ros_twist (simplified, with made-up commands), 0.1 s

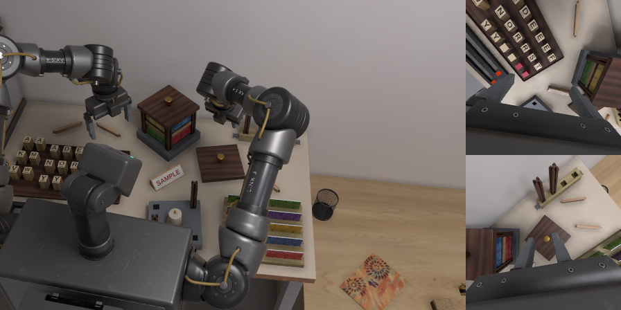R 655 -184 191, 39 -11 -92, -32 -95 -2, 34. L 541 150 200, 0 0 -100, 78 -62 0, 110. Base. Camera -410 -260 1266, 65 3 -76, 15 -98 10

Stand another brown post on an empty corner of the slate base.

right_twist: {linear: {x: 0.233, y: -0.081, z: -0.016}, angular: {x: -0.01, y: -0.14, z: 0.64}}
right_gripper: {position: 0.034}
left_twist: {linear: {x: 0.000, y: 0.000, z: 0.000}, angular: {x: 0.00, y: 0.00, z: 0.00}}
left_gripper: {position: 0.110}
cmd_vel: {linear: {x: 0.000, y: 0.000}, angular: {z: 0.00}}
